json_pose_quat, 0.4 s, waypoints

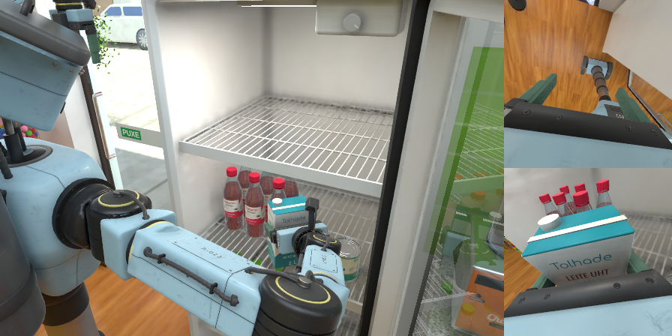R 392 -376 1243, 70 64 -31, 68 -73 1, 95. L 361 238 1619, 0 0 -100, 0 -100 0, 110. Camera -285 -662 1774, 78 44 -45, 48 -87 -2
{"right": {"position": [0.392, -0.376, 1.243], "rotation": [0.210, -0.751, -0.298, -0.550], "gripper": 0.095}, "left": {"position": [0.361, 0.238, 1.619], "rotation": [0.000, -1.000, 0.000, 0.000], "gripper": 0.110}}

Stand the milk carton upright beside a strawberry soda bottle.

{"right": {"position": [0.437, -0.389, 1.226], "rotation": [0.172, -0.768, -0.241, -0.569], "gripper": 0.082}, "left": {"position": [0.361, 0.239, 1.619]}}
